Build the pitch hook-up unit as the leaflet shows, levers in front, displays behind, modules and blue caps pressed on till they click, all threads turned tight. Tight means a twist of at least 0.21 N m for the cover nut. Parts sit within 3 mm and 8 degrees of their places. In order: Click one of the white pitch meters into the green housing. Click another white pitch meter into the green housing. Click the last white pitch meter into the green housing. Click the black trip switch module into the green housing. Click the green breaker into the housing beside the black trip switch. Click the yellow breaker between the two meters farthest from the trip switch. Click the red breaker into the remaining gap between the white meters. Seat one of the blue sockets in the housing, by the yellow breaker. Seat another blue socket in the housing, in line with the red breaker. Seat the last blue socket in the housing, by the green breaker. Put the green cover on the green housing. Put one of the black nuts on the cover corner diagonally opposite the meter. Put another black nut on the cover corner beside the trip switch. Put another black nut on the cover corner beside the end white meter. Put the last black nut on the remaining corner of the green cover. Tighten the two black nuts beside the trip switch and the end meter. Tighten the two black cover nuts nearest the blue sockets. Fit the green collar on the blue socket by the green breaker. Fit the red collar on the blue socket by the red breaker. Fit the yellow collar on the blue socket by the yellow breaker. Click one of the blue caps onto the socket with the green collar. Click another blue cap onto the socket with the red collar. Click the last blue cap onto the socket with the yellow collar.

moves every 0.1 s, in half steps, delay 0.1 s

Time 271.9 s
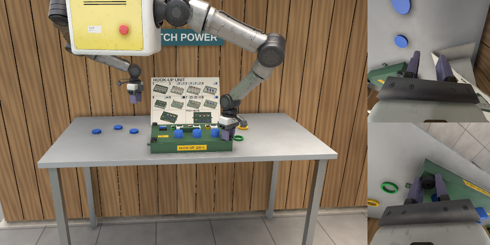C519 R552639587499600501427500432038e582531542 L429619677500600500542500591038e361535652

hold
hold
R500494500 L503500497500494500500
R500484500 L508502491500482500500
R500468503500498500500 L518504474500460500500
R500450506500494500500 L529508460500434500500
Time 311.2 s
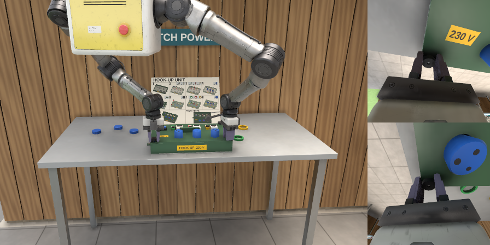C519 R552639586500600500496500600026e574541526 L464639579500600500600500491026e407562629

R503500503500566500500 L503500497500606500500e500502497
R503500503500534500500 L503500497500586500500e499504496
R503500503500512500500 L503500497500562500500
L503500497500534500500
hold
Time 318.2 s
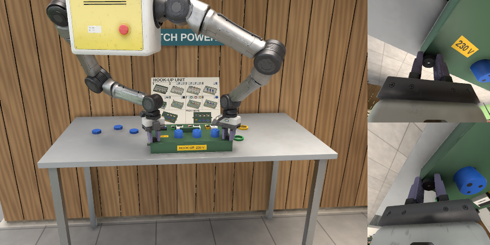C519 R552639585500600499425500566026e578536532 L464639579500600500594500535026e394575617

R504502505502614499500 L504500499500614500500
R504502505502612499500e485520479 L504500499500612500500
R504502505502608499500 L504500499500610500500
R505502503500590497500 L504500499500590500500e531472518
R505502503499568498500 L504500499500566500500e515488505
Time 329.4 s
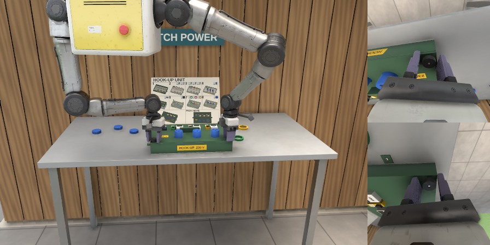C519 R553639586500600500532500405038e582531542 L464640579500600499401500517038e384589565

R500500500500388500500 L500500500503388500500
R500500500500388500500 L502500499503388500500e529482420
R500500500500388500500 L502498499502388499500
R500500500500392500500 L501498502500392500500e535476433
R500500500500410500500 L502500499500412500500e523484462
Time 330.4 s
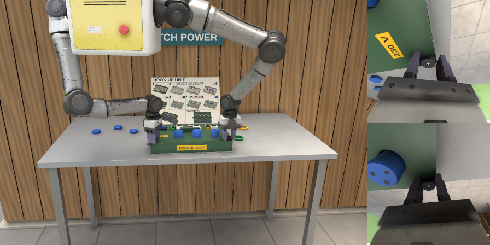C519 R552639586500600500599500517027e583528547 L464640579500600501467501406034e394583538

hold
hold
hold
R501500502500504500500 L500500500500504500500
R501500502500524500500 L500500500500522500500
R501500502500548500500 L502500499500546500500
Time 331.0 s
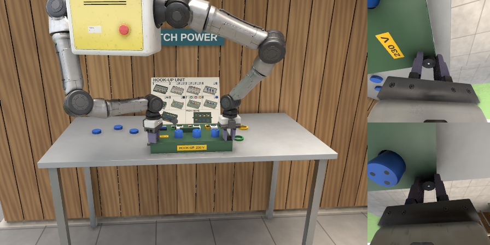C519 R552639586500600500599500514026e583528547 L464640579500600501466500406026e394583538

R501500502500578500500 L502500499500574500500e470520551
R501500502500602500500 L502500499499596498500
R501500502500614500500 L502498499499608498500
R501500502500618500500 L503498500500612500500e471518583
R501500502500616500500 L503498500500610500500
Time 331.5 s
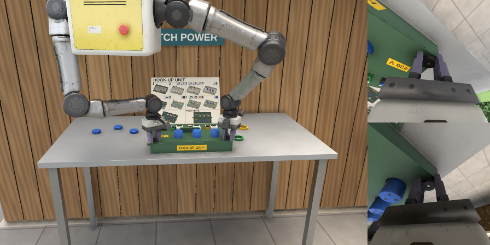C519 R553639586500600500579500439026e582529544 L464640579500600501410500456026e387587551

R500500503500616500500 L503498500500610500500
R500500503500616500500 L503498500500610500500e487504587
R500500503502616499500 L503498500500610500500
R500500503502616499500e498504494 L503498500498612501500
R500500503500616500500 L503498500498610501500
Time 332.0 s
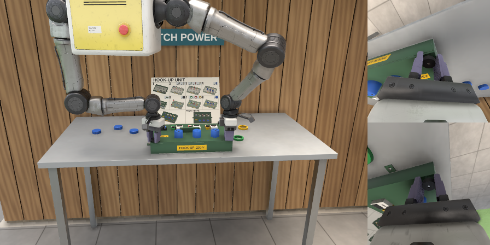C519 R553640586500600500488500401026e581531541 L464640579500600500414500551026e382589573

R500500503500616500500 L503498500500610500500
R500500503500614500500 L503498500500610500500
R500500503500616500500 L504498499500612500500e516480584
R500500503500616500500 L504498499500610500500
R501500504500616500500 L504498499500610500500
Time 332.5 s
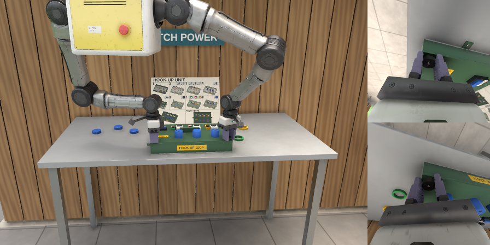C519 R553640585500600500409500460026e580533538 L464640579500600500496500600026e384586594

R501500504500616500500 L504498499500610500500
R501498504500616500500 L504498499500610500500
R501498504502614499500 L504496499500608500500
R501498504502612499500 L504496499499606498500e539462564
R501498504502608499500 L504496499499602498500
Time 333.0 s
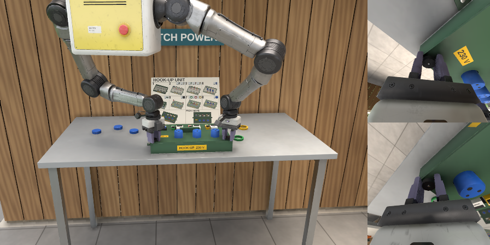C519 R552640585500600500417500556027e578536533 L464640579500600500580500560026e391579612

R503498503500596500500 L504496499500590500500
R501498502500584500500 L503496500500576500500
R498500501500572500500 L503498503500564500500
R498500501500562500500 L504498505500554500500
R500500503500540500500 L504498505500536500500
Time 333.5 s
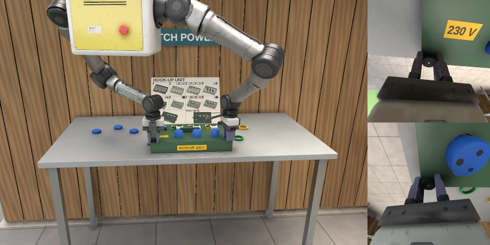C519 R553640586500600500479500598027e576540529 L464640578499600500600501494027e399571623

R500500503500522500500 L504498505502518499500
hold
hold
hold
L505498506500512500500
L505498506500522500500
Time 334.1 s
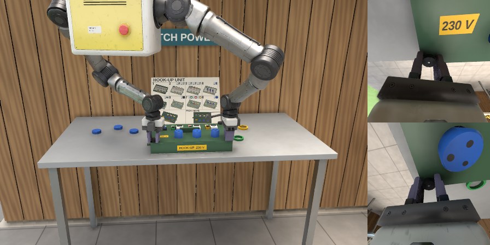C519 R553640586500600500492501600027e575541527 L463640578499600500598501482027e401568625

L505498503500526497500
L505498503500522497500
L505498503502514499500
hold
hold
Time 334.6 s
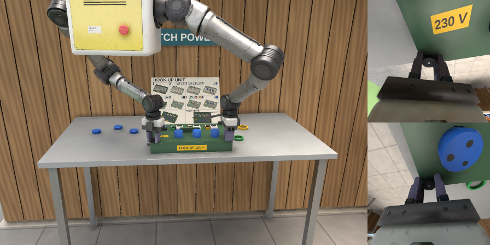C519 R553640586500600499493501600027e575541527 L463640579499600500594501466027e403567626

R500500503500502500511 L505498503499500498511
hold
hold
L505498503502500499500
hold
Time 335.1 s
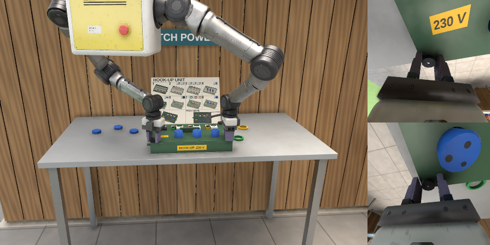C519 R552640586500600500493500600038e575541527 L464640579499600499594500465035e403566626

hold
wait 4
R502500499
hold
hold
hold
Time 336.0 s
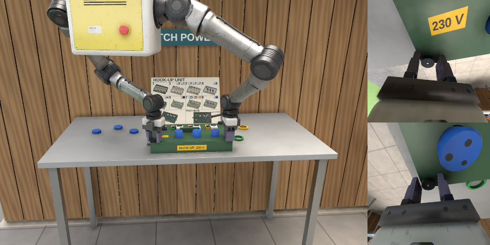C519 R553640586500600499494501600038e575541527 L464640579500600500594500465038e403566626

L500500500500492500500
L500500500500484500500
L497500500500472500500
L497500500500464500500
L498500501500468500500
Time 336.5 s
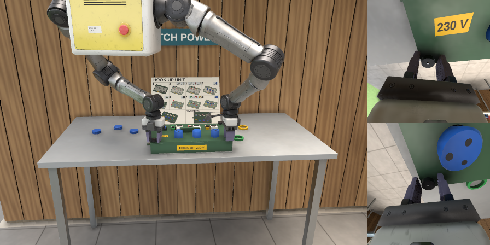C519 R553640586500600499494501600038e575541527 L464639579500600500598500479038e402568625

L498500501500478500462
L498500501500488500500
hold
L500500500
hold
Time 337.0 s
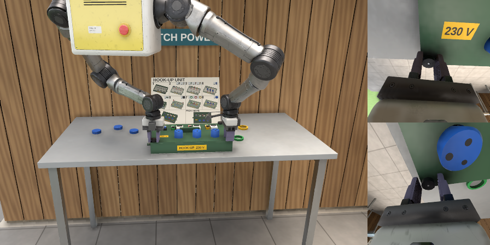C519 R553640586500600499494501600038e575541527 L464640579500600500600500493026e399570623

R499500498
hold
L500500500500504500500
L500500500500508500500
L500500500500514500500
L500500500500518500500
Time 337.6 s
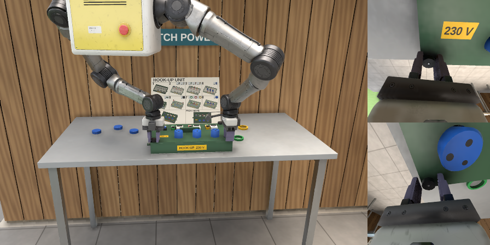C519 R553639586500600499494501600038e575541527 L464640579500600500600500491026e399570624

L500500500500516500500
L500500500500512500500
hold
hold
hold
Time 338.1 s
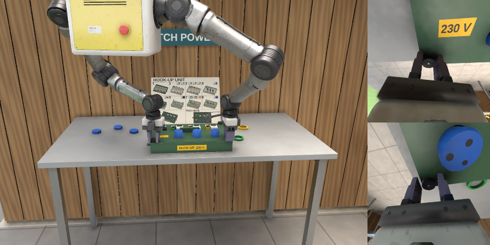C519 R553640586500600499494501600038e575541527 L464640579500600500599500483027e400569625

L500500500500504500511
hold
hold
hold
hold
hold
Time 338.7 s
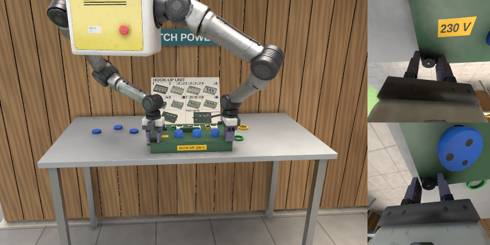C519 R553639586500600499494501600038e575541527 L464640579500600500598500481038e401569625

R500494500 L500494500
R500482500 L500486500
R505470509500496500500 L499474508
R514462525500488500500 L498466525
R527466553500478500534 L496466551
R540480584500466500500 L495472580
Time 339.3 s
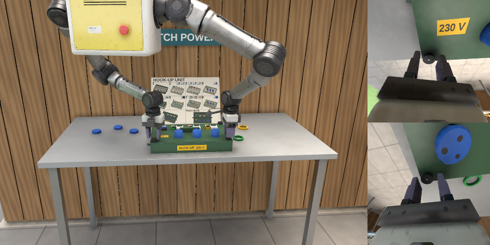C519 R554634587500600500490500599038e577537528 L463635581500600500598500481038e400566628

R551496606500456500500 L491482604
R556506618501448502500 L490490618
R555516614500450500500 L490496624
R549526600500456500500 L493496624
R535540575500466500500 L490498618
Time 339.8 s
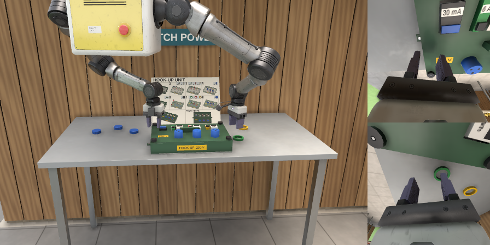C519 R566633613500600500454500589055e575545543 L462630607500600500598500481038e392557640

R522556544502478499500 L491504607
R510558518 L493512582
R503548503 L496520554e501490507
R502528499 L498522528
L500518513
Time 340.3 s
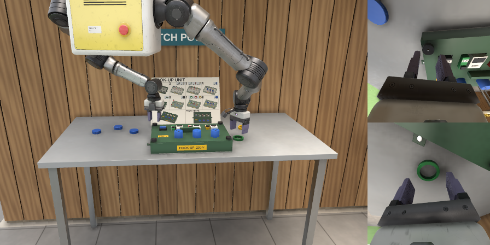C519 R572645625500600500439500579072e567555556 L460632631500600500598500481038e388550645

L501512502
L500506497
R500500500500498500500
hold
R500500500500500500500
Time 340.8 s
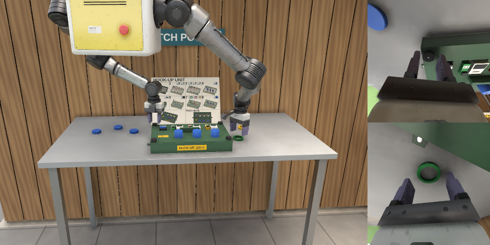C519 R572646624500600500439500579072e566556556 L460635633500600500598500481038e389551645

hold
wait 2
L500504500500494500500
L500510500500488500500
L500516500500478500500
L500520503500472500500
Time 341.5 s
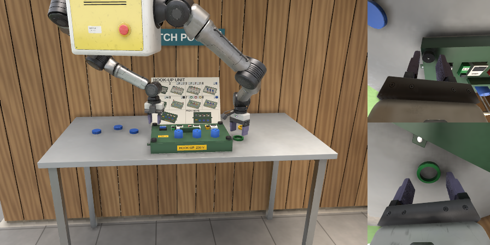C519 R572646624500600500439500579072e566556556 L460637633500600500599500490038e388552644

L498518501500474500500
L500512500500482500500
L500506500500490500500
L500502500
hold
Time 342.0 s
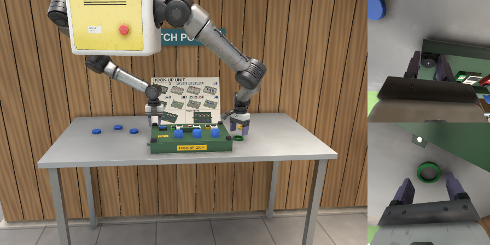C519 R572646624500600500439500579072e566556556 L460640633500600500600500504038e388555642

L500500500500500500462
hold
hold
hold
hold
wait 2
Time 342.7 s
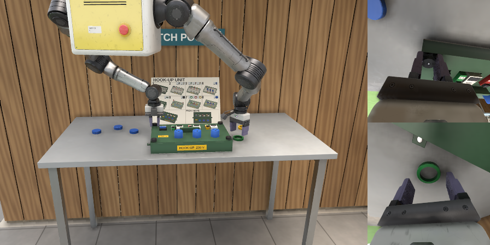C519 R572647624500600500439500579072e566556556 L460640633500600500600500504026e388555642

L500498500500504500500
L500498500500508500500
L500498500500514500500
L500498500500518500500
L500498500500516500500
L500500500500512500500
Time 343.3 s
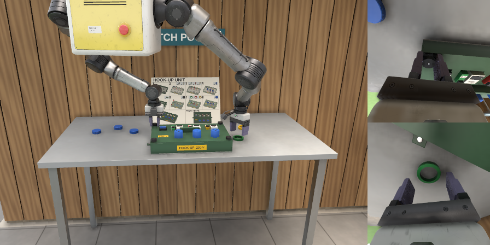C519 R572646624500600500439500579072e566556556 L460640633500600500600500496027e389554642

hold
hold
hold
R500510500 L500500500500504500511
R499520498
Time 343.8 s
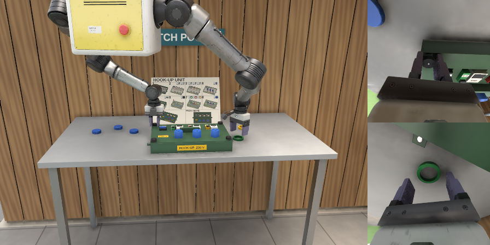C519 R572647624500600500439500579072e566556556 L460640633500600500600500493027e389554642

R496532498
R499538498
R499534498
R500524500
R502512499
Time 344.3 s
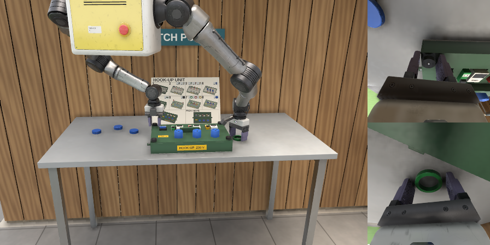C519 R571655624500600500439500579072e562560559 L460640633500600500600500491038e389554642

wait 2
R500500500500500500460
R500500500500500500460
R500500500500500500460
hold
R500500500500500500460
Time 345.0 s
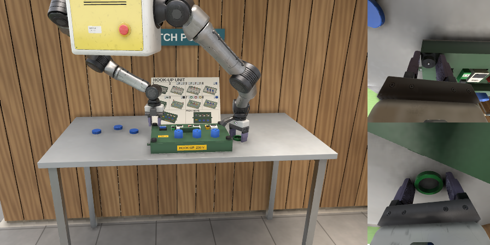C519 R571656624500600500439500579066e562561559 L460640633500600500600500491038e389554642

R500500500500500500460
R500500500500500500490
R500500500500500500490
R500500500500500500490
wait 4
R500488500 L500490500
R500474500 L500480500
R502450499 L500458500
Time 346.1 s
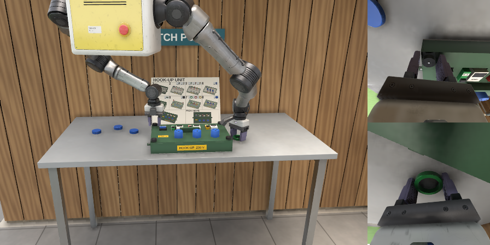C519 R571654624500600500439500579055e562560559 L459638633500600500600500491038e389554643

R500430500e539458478 L500440500
R500412500 L500428500
R496410501 L501428502
R477420491498496501500 L500444500
R452436480498490501500 L500464500
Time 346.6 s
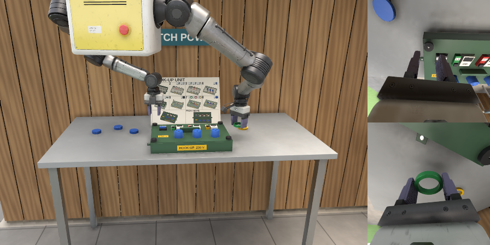C519 R571635624501600500439500579055e571550553 L460622633500600500600500491038e385547648

R419460466498484501500 L499484498
R393480457500480500500 L499494498
R376492450500478500500
R374492450498476501500
R374492450498476501500
